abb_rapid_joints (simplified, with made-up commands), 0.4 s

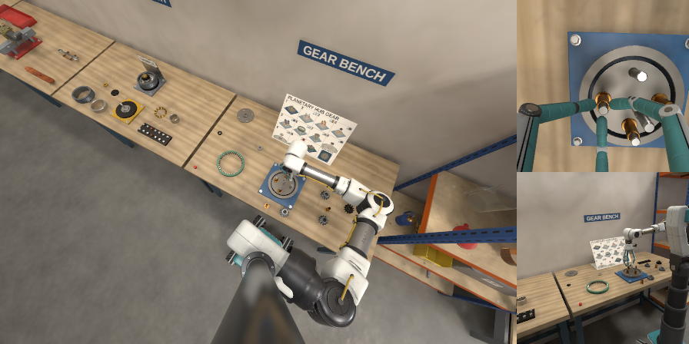R joints 74 9 -96 107 72 -86 -61, 434 133 81, 0 0 -100, -94 34 0, 20, tips 0 -17 199, 15 8 199, -13 6 199. Torso joints 475. Base. Camera 23 30 1124, 29 22 -93, 60 -80 0
MoveAbsJ [74.3,9.0,-96.2,106.6,72.2,-86.5,-61.0], v10, fine, tool0;
g_MoveTo 19.8;
Set_thumb [0.0,-17.5,199.0];
Set_index [14.8,8.0,199.1];
Set_middle [-13.3,6.0,199.3];
Set_torso [474.5];
Set_base [0.0,0.0,0.0];

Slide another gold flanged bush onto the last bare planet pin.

MoveAbsJ [78.7,9.3,-91.2,109.6,78.2,-91.1,-59.7], v150, fine, tool0;
g_MoveTo 26.9;
Set_thumb [0.0,-19.7,199.0];
Set_index [17.1,9.2,199.5];
Set_middle [-17.6,9.5,199.4];
